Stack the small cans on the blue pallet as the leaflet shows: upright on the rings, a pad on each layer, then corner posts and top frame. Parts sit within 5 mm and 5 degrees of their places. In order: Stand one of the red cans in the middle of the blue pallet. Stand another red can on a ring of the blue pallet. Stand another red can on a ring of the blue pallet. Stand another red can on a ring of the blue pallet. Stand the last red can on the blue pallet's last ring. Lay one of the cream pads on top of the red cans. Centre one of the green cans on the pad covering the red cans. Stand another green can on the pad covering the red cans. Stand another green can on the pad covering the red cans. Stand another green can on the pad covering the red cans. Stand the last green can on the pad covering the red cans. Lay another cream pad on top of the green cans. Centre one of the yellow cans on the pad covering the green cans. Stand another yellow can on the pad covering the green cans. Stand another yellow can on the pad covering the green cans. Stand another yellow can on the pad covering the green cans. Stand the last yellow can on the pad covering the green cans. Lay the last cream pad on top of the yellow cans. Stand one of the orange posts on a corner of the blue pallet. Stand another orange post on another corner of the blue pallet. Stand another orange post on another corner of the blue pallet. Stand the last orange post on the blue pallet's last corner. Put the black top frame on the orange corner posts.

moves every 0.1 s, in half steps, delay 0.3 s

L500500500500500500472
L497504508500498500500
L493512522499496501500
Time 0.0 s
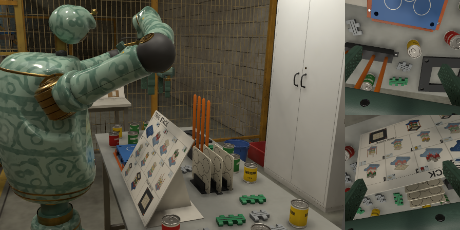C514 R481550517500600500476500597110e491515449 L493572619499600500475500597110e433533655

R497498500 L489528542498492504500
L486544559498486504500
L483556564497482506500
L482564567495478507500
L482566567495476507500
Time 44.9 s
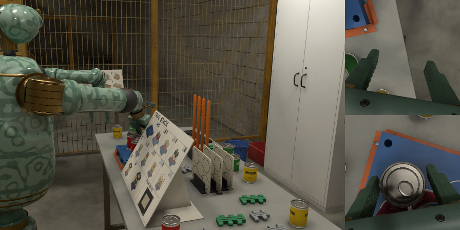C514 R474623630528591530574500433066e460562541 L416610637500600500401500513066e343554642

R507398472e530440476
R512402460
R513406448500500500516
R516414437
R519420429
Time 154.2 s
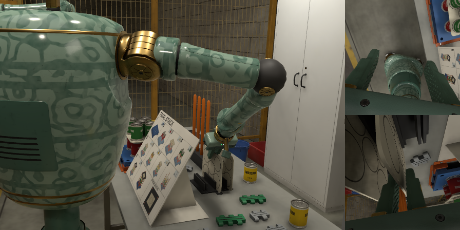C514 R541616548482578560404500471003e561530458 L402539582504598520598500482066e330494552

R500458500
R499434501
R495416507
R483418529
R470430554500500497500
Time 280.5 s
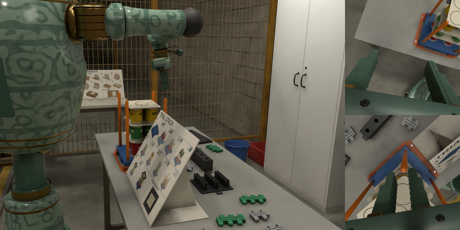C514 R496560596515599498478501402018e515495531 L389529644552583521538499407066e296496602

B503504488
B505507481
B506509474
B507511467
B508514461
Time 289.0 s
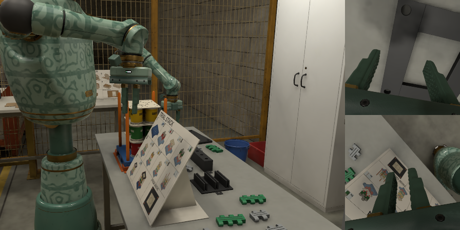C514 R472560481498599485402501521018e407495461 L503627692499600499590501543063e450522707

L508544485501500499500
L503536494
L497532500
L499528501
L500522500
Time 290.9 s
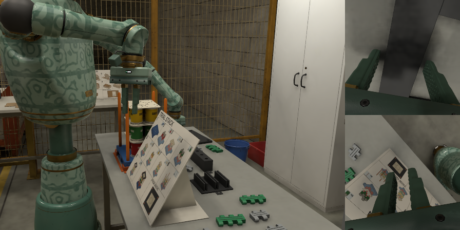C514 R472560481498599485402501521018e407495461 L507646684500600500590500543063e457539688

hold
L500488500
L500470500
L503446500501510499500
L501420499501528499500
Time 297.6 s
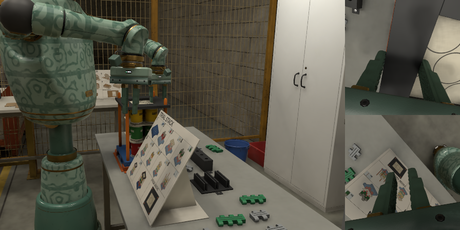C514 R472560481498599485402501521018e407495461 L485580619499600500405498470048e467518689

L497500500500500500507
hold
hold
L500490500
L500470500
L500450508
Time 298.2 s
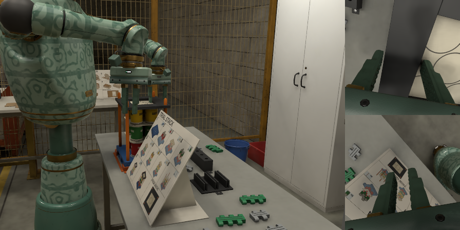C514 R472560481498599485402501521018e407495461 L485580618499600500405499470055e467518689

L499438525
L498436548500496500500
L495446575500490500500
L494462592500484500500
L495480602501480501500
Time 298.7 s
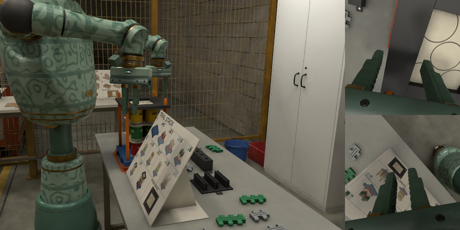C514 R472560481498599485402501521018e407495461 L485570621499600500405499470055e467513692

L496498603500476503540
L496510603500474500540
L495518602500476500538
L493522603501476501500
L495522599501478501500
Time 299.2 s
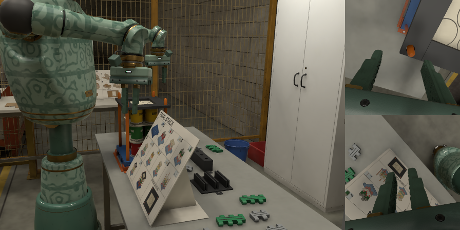C514 R472560481498599485402501521018e407495461 L484561646499600499411498455072e452505711

L497516595500480500500
L496510576501484499500
L496504555501490499500
L498500531
L499498511501498501500
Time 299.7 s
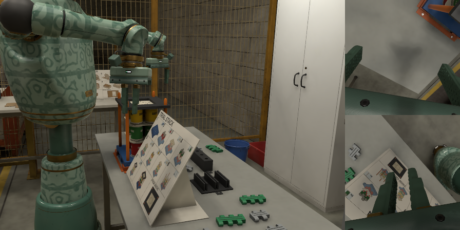C514 R472560481498599485402501521018e407495461 L483567673499600498423498436110e432499723

hold
hold
hold
R499498501500500500540
R500500500500500500540
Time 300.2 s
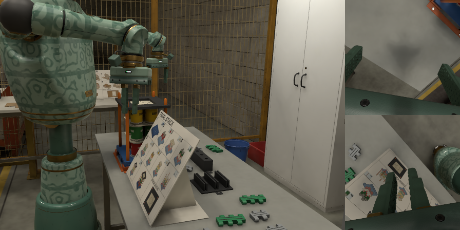C514 R472560481498599485402501521018e407495461 L483567681498600499426498432110e427497724

R500500500500500500540
R500500500500500500540
R499498499500500500540
R497498500500500500521
hold
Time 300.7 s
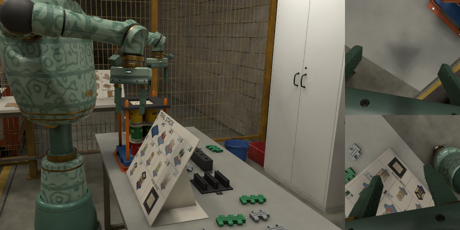C514 R472560481498599485402501521060e407495461 L483567681498600499426498432110e427497724

R500500500
hold
hold
hold
hold
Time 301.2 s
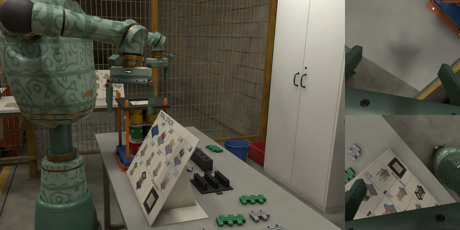C514 R472560481498599485402501521110e407495461 L483567681498600499426498432110e427497724

hold
hold
R499500499
hold
hold
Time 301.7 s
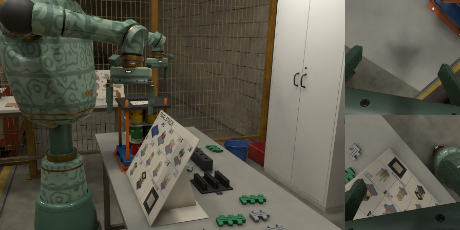C514 R472560481498599485402501521110e407495461 L483567681498600499426498432110e427497724

hold
hold
hold
hold
hold
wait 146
done
